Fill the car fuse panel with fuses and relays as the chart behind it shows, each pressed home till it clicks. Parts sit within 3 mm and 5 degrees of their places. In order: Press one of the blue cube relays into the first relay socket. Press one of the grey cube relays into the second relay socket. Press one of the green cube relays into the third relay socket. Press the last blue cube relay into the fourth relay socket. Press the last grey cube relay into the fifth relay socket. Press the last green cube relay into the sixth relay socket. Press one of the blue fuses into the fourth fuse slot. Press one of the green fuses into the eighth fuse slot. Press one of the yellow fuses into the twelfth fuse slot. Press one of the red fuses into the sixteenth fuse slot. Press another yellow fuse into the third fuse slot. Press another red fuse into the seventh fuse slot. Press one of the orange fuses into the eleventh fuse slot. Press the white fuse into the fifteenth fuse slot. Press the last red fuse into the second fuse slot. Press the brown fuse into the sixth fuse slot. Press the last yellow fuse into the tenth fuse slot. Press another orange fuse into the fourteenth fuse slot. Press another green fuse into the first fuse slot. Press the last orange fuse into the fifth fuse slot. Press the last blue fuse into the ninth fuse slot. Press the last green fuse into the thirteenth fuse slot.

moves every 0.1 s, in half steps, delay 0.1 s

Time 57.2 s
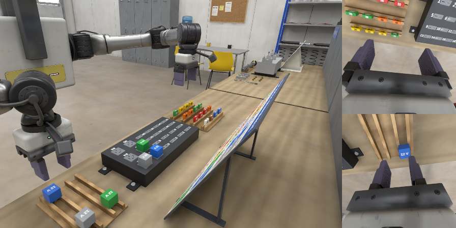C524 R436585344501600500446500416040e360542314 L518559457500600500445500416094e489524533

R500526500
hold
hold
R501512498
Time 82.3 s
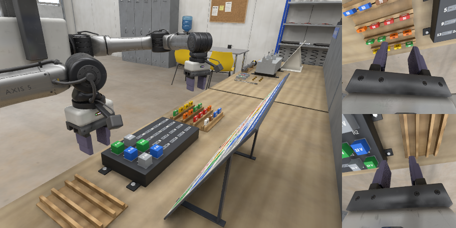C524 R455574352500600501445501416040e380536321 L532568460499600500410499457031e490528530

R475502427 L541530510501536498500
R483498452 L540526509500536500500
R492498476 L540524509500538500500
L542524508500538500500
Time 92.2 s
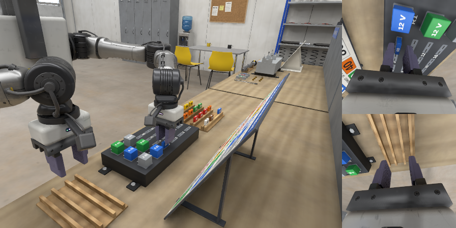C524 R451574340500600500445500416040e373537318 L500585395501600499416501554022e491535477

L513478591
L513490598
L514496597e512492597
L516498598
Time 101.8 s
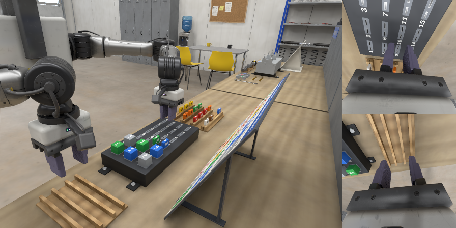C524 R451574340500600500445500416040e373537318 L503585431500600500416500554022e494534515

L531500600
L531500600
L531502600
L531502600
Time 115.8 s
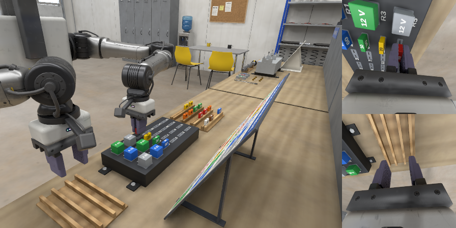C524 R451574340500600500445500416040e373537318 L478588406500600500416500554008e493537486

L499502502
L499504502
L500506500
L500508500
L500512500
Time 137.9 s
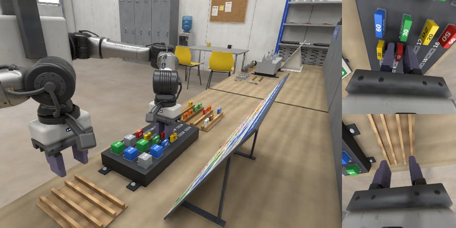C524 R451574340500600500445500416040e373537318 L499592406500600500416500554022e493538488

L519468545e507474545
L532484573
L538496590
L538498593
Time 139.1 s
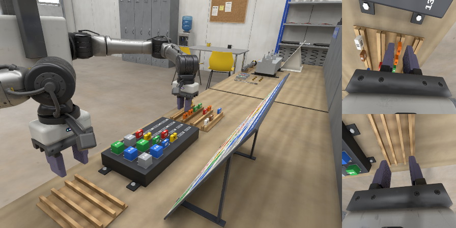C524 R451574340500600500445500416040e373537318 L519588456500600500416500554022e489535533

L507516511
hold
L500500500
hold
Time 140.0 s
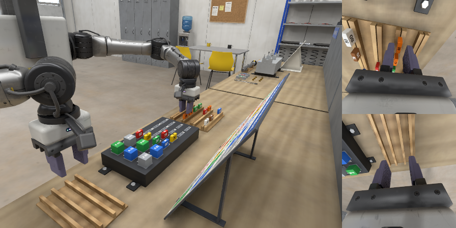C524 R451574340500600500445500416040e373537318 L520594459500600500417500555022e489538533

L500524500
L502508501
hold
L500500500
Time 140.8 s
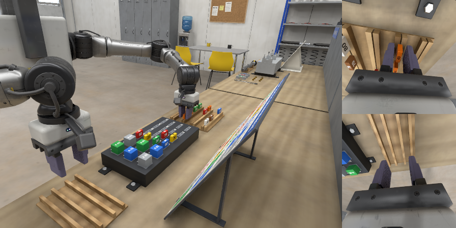C524 R451574340500600500445500416040e373537318 L520598459500600500417500555013e489540533

hold
hold
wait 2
L500478500
L497456493
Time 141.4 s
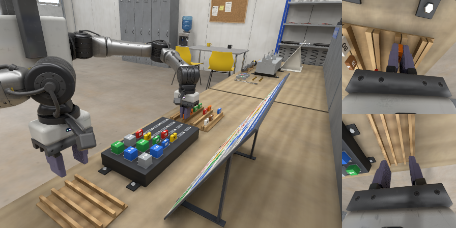C524 R451574340500600500445500416040e373537318 L520597458500600500417500555008e489539533

L483446470e507474485
L467450444e513476461
L454462423e516484444
L448478415500498500500
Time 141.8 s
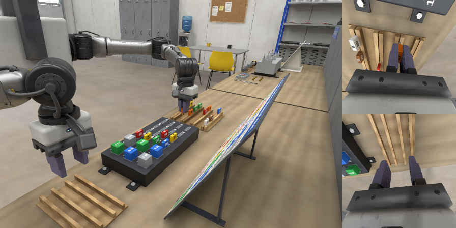C524 R451574340500600500445500416040e373537318 L515587450500600500417500555008e491534526

L446492414
L446494414
L447500412
L447502412e505498421
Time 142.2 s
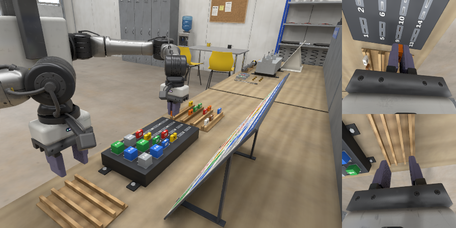C524 R451574340500600500445500416040e373538318 L504585431501600500416500554008e494535510

L448504417e502500423
L455504426e498500428
L466512445
L480518468
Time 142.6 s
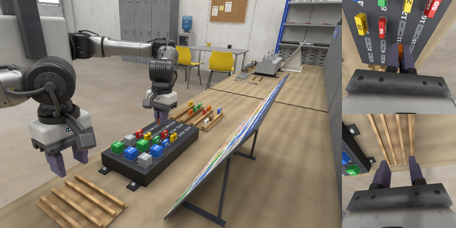C524 R451574340500600500445500416040e373538318 L493586413500600500416500554008e494535494

L491514487
hold
hold
hold
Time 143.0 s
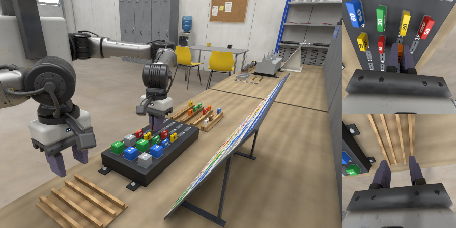C524 R451574340500600500445500416040e373538318 L492588411500600500416500554008e494536493

L501500498
L501502498
L500504500
L500508500
L500512500
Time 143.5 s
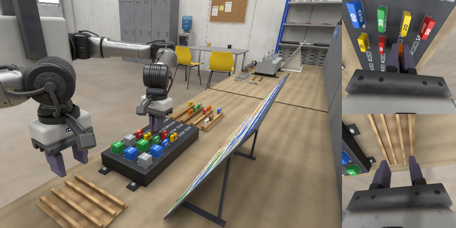C524 R451574340500600500445500416040e373538318 L492589411500600500416500554008e494537493

L500514500
hold
hold
hold
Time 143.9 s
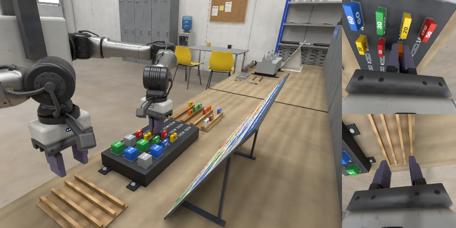C524 R451574340500600500445500416040e373538318 L492590411500600500416500554008e494537492

L502516501
L502526501
L502530501
L502532501
L502528501
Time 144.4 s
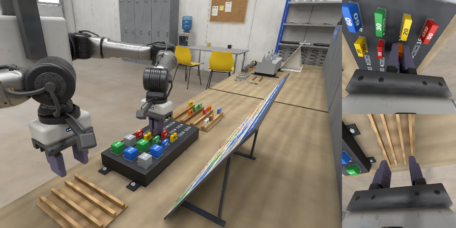C524 R451574340500600500445500416040e373538318 L492592411500600500416500554008e494539492

hold
hold
L502514501
L502504501
L502500501
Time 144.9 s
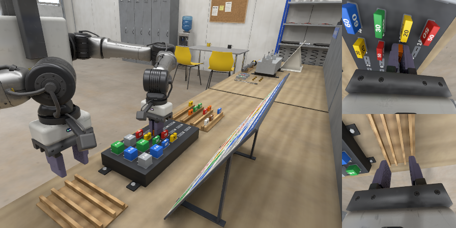C524 R451574340500600500445500416040e373538318 L492592411500600500416500555008e494539492

L502496501
hold
hold
L502496501500500500514
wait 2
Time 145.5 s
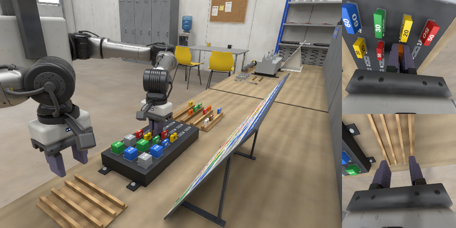C524 R451574340500600500445500416040e373538318 L492592411500600500416500554010e494539492

hold
hold
hold
hold
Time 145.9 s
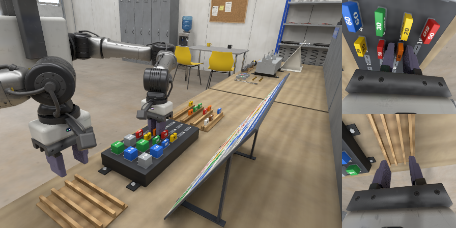C524 R451574340500600500445500416040e373538318 L492592411500600500416500554022e494539493

hold
L503478502
L512456508
L541452526
L570464547e504474545
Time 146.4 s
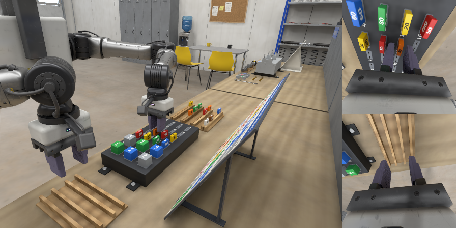C524 R451574340500600500445500416040e373538318 L496585414500600500416500555022e494535495

L586480559
L589492561
L589498561
L590500560
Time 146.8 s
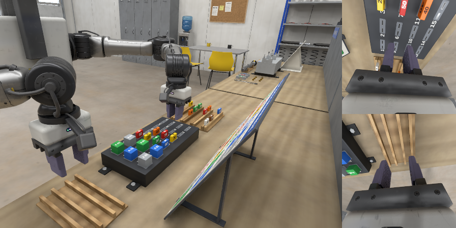C524 R451574340500600500445500416040e373538318 L512582425500600500416500554022e495533506

L592504561
L590508560500498500500e498496525
L585518556
L577526551
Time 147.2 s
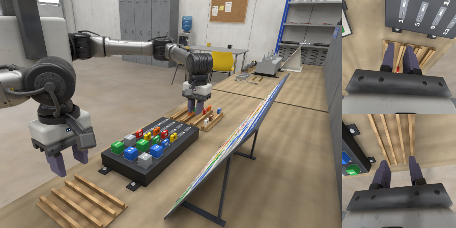C524 R451574340500600500445500416040e373538318 L532583438499600500416500554022e494534511

L550536534
L525536516
L508524505
hold
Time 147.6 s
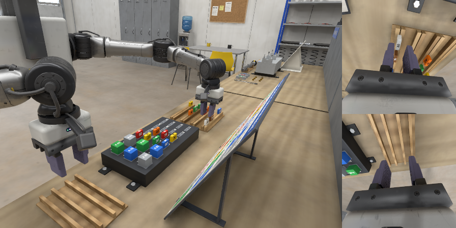C524 R451574340500600500445500416040e373538318 L541590445499600500416500554022e494537511

hold
hold
L500512500
L500526500
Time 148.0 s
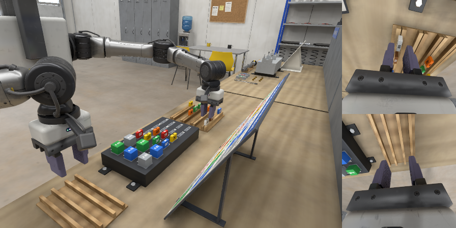C524 R451574340500600500445500416040e373538318 L542591445500600500416500554022e494538511

L498538499
L498538499
L500524500
L500508500
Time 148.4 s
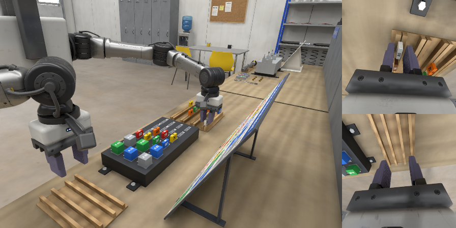C524 R451574340500600500445500416040e373538318 L541598445500600500416500554022e494541510

hold
hold
L500500500500500500478
hold
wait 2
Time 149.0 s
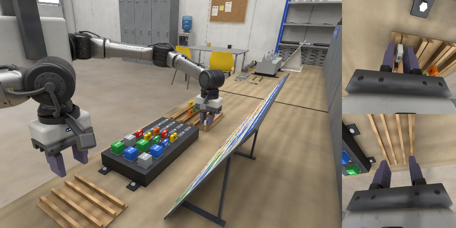C524 R451574340500600500445500416040e373538318 L541598445500600500416500554015e494541510

hold
hold
hold
hold
L498478499
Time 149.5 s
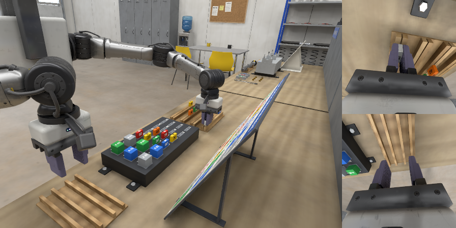C524 R451574340500600500445500416040e373538318 L541598445500600500416500554008e494541510

L493458496
L471448486
L445452475e500470512
L425462462
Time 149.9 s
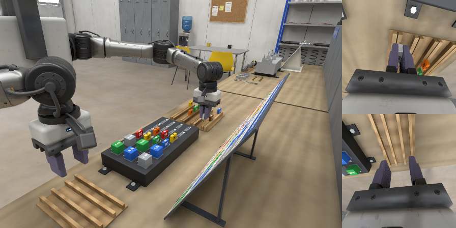C524 R451574340500600500445500416040e373538318 L535588442500600500416500554008e494536512

L416478456
L412490456
L410496455
L410500455
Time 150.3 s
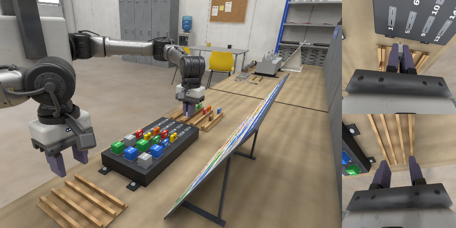C524 R451574340500600500445500416040e373538318 L516585432500600500416500554008e494535511

L410500455e502496475
L412500456
L413500454500502500500
L416504456
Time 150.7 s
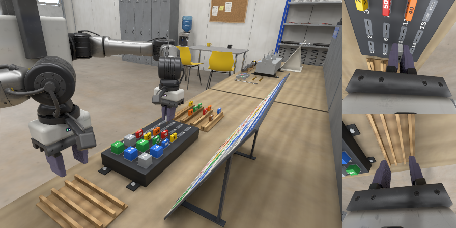C524 R451574340500600500445500416040e373537318 L497585422500600500416500554008e495535504

L423506461
L446512473
L467518484
L485512493
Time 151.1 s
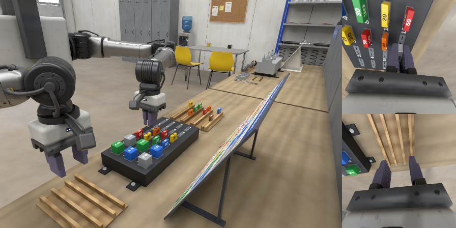C524 R451574340500600500445500416040e373537318 L484588416500600500416500554008e494537497

L497504498
hold
hold
L502502501
L502504501
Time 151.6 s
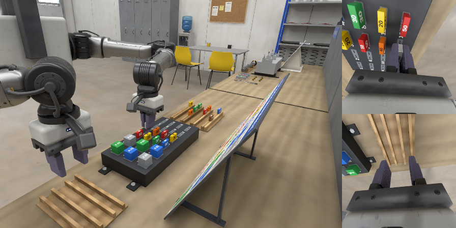C524 R451574340500600500445500416040e373537318 L484588415500600500416500554008e494537497

L502506501
L500508500
L500512500
L500514500
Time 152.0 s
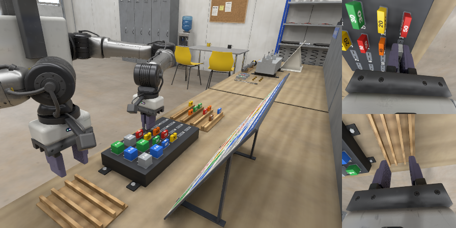C524 R451574340500600500445500416040e373537318 L484590416500600500416500554008e494538497

hold
hold
hold
L500514500e500500500
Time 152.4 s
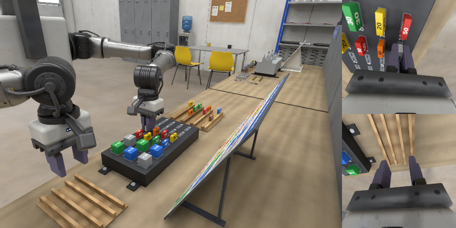C524 R451574340500600500445500416040e373537318 L484591416500600500416500554008e494539497

L500522500
L500528500
L500528500
L500528500
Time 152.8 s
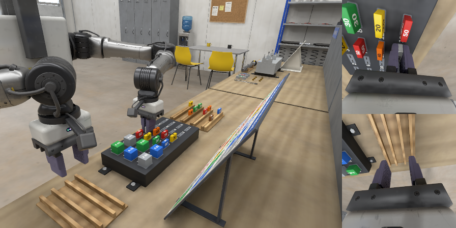C524 R452574340500600500445500416040e373537318 L484592416500600500416500555008e494539496

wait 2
L500516500
L500506500
L500500500
L500498500
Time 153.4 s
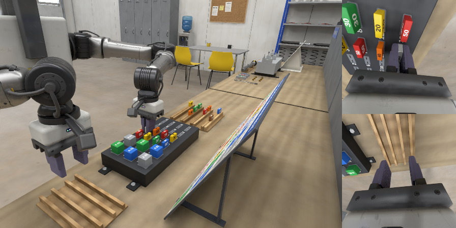C524 R451574340500600500445500416040e373538318 L484592416500600500416500554008e494539497

L500496500
hold
hold
L500496500500500500514
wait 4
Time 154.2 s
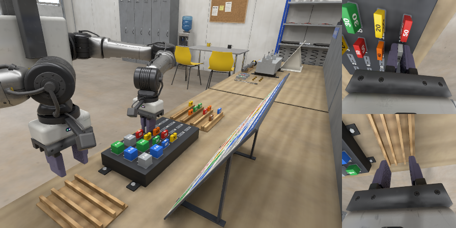C524 R451574340500600500445500416040e373537318 L484592416500600500416500554019e494538497

hold
hold
hold
L505480503
L514462511
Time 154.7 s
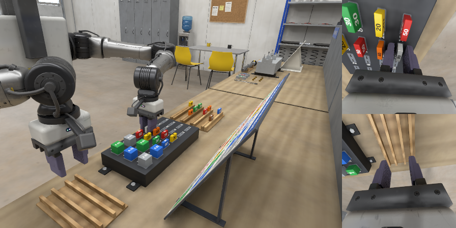C524 R451574340500600500445500416040e373537318 L485590416500600500416500554022e494538497

L538464534
L561480557
L574492570e499488573
L575498572
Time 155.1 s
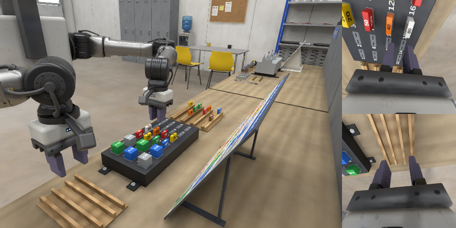C524 R451574340500600500445500416040e373537318 L496585427500600500416500554022e494535508

L576500570
L576500570
L575500572
L577502573
